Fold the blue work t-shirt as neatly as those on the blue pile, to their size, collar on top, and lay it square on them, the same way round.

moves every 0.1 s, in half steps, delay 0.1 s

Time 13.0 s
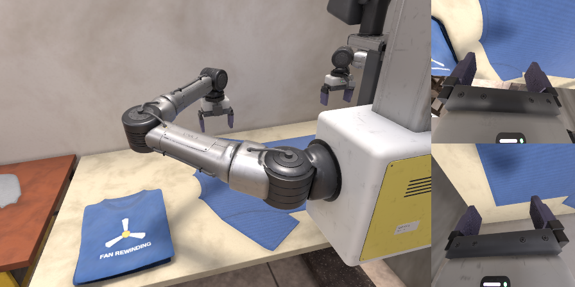C529 R620608517500600500402500479094e687575472 L496611477500600500598500521094e451576410

hold
R500496500 L500496500
R500486500e500486500 L500486500e500486500
R500472500e500470500 L500472500e500470500
R500458500e500458500 L500458500e500458500
R500450500e500454500 L500450500e500454500
R500446500e500452500 L500446500e502452501
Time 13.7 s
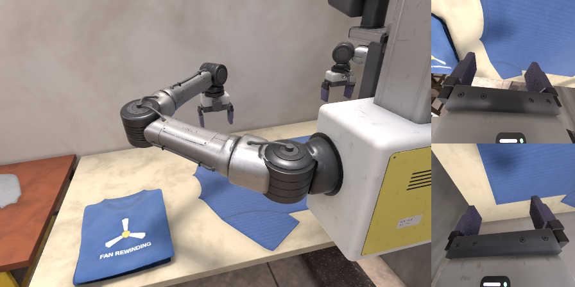C529 R620602517500600500402500479094e687567472 L496604477500600500598500521094e451568410

R500450500e500454500 L500452500e502454501
R500456500e500458500 L500456500e500458500
R500458500e500458500 L500458500e500458500
R500460500e500458500 L500458500e500458500
R499460502e500458500 L500460500e500458500
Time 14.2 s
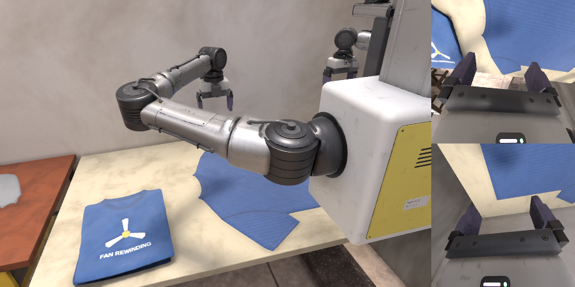C529 R620590517500600500402500479094e687558472 L496593477500600500598500521094e451559410

R500458500e500456500 L500458500e500458500
R500456500e500456500 L500456500e500458500
R500458500e500458500 L500458500e500458500
R500458500e500460500 L500458500e500458500
R500462500e500462500 L500462500e500460500
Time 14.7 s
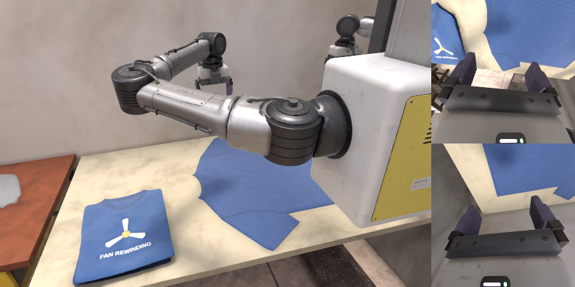C529 R620578517500600500402500479094e687544472 L496581477500600500598500522094e451546410

R500472500e503466499 L500472500e500464500
R500486500e503478499 L500488500e498480499
Le500490500
hold
hold
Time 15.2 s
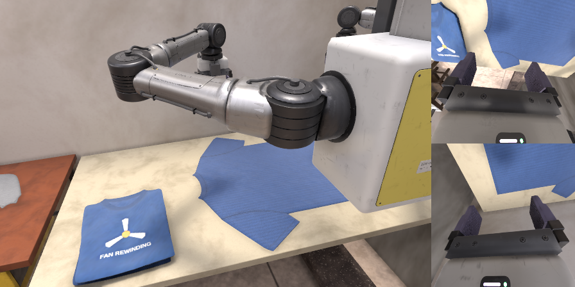C529 R620574517500600500402500479094e687540472 L496577477500600500598500521094e451541410

hold
R507514488500500500492 L510510485500494500492
R514532471500500500482 L517524468500486500482
R519546458 L522538453500482500500
R520548453500500500476 L525542449500480500475
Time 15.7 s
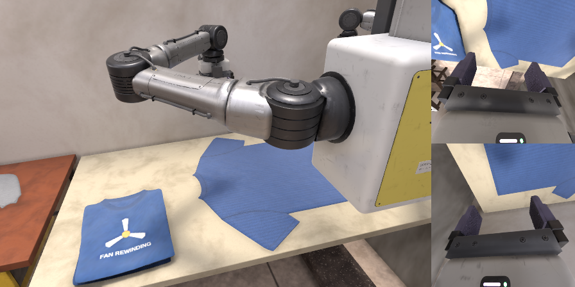C529 R621576515500600500402500479089e690541471 L498579474500600500597500526090e450542408

R521552452 L527546446500478500500
R523556448500500500481 L530548441500476500480
R525560445 L532550437500474500500
R526562443500500500490e544520471 L532552437498474499490
R526560443 L532552437498476499500
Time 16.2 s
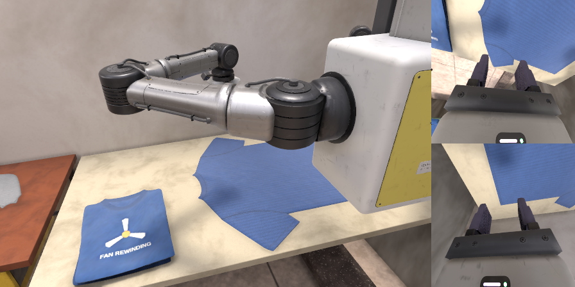C529 R627592500500600501402500479047e702549464 L506592458500600500588500547047e446548401

R527558446 L531550439500476500500
R523556448 L529548443500476500500
R520550453 L527544449500478500500
R518544460 L523538455500482500500
R517538466 L519530462498484499500
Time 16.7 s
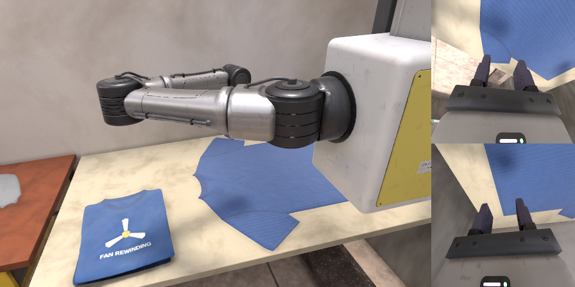C529 R633606487500600501402500479046e710555457 L514604443499600500577500564046e445554399

R509522478 L512518477
L504506490500496500500
R499500502 L500500500
hold
R500500500
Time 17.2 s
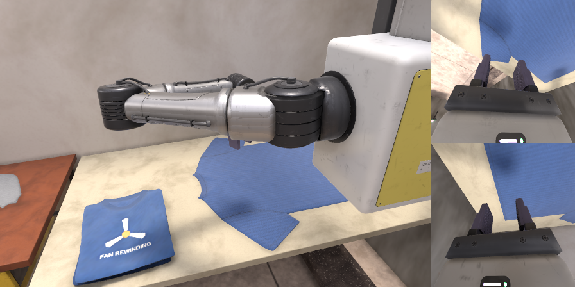C529 R635610483500600501402500479046e712556456 L516608439500600500572500569046e445555398

hold
R503506495 L505512496
R508522484 L512536489e501512506
R514538471 L519558477e505520510
R517546466 L524570470e505532510
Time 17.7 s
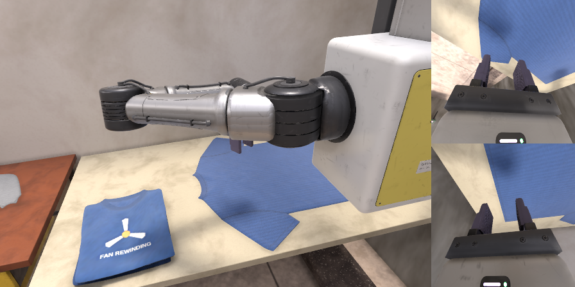C529 R636614480500600501402500479046e713558454 L518614437500600500572500569046e446557400

R518552460 L527576468
R519556458 L529580464
R521562454497500501500 L531582458
R521566452 L531580454
R521566452 L532576452
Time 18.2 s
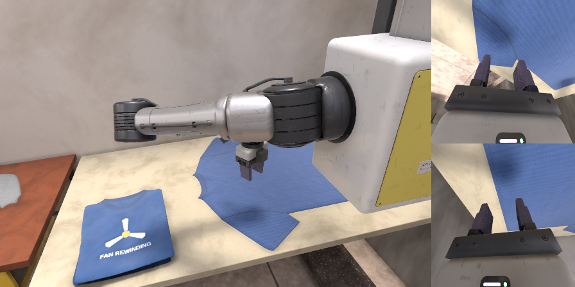C529 R641630469500600499402500479046e718563448 L525635427500600500573500569046e449571403

R521566452e513518480 L532572449
R520566453 L532568445501500498500
R518566457 L531560444e519550500
R517562458 L531552444
R516558463 L528544444500502500500
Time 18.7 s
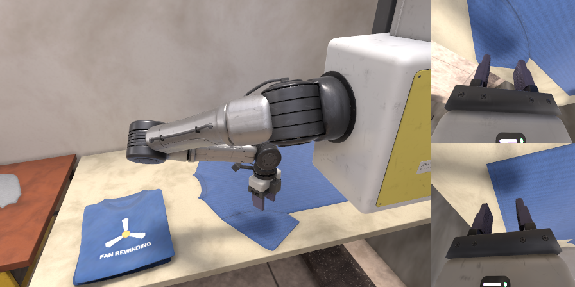C529 R646645458500600499402500479046e720568444 L532650414500600500573500569046e453583403

R516554467 L528538444
R512548470 L524532447
R509540475 L522526453
R508534479 L518520460e516532493
R507524485 L514512471e511520497
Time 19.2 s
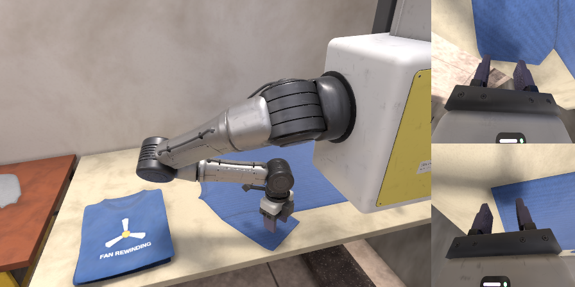C529 R649659450500600499402500479046e721574441 L539660400500600500573500568046e459596401

R503512492 L507506485e506510499
Le500502500
hold
hold
R499508497 L501508498
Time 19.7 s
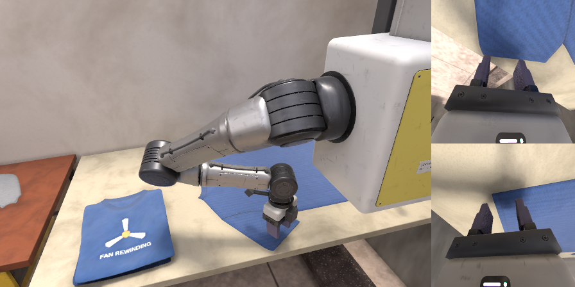C529 R649660449500600499402500479046e721575441 L540660398500600500573500568046e460598401

R496516495 L504516498500498500500
R493524493 L505522496500496500500
R491526492 L507526497
R494528491 L504528498500496500500
R497528493 L503528499
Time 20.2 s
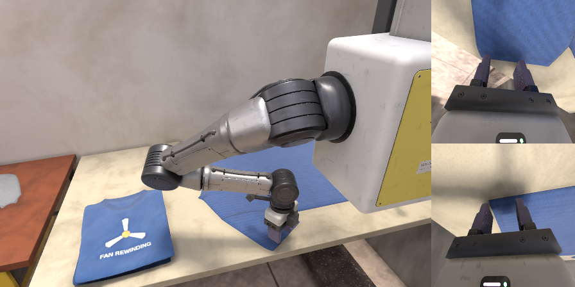C529 R648666447500600499402500479046e719579442 L541666397500600500571500570046e462601399

R498524496e490510508 L503522499500498500500
R497518501502498501500 L503518499500498500500
R501510503
hold
hold
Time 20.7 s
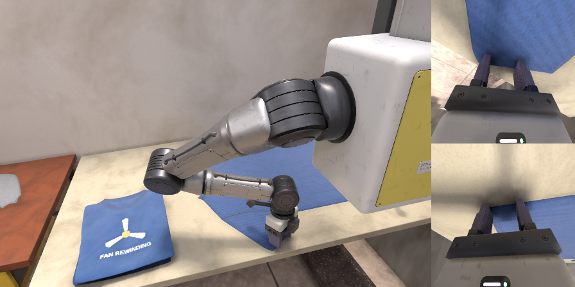C529 R648670447500600500402500478046e717580443 L542670397500600500570500571046e463603399

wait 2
R500502500 L500502500
R500504500
R498506499 L500504500
hold
R500506500
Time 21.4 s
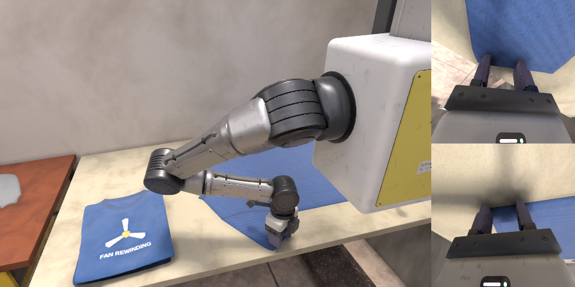C529 R648671447500600500402500478046e717581443 L542671397500600500570500571046e463603399

R500506500 L500502500
R500506500
R500506500 L500502500
R500506500 L500502500
hold
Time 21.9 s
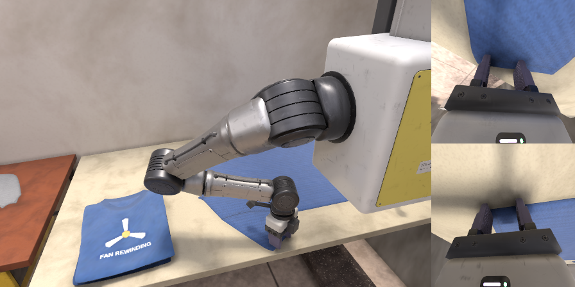C529 R648672447500600500402500478046e717581443 L542671397500600500570500571046e463603398

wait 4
L498502499
hold
L498502499
L500502500
L500504500
hold
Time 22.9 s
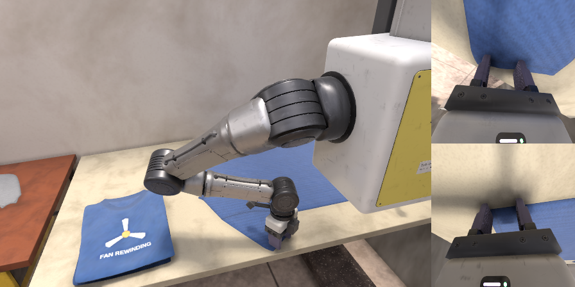C529 R648672447500600500402500478046e717582443 L542671397500600500570500571046e463603398

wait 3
R498506499500500500494 L500502500500500500494
R496504500
R494504499499500502490 L500504500500500500490
R494506499
R495504497497500501493 L500502500500500500490
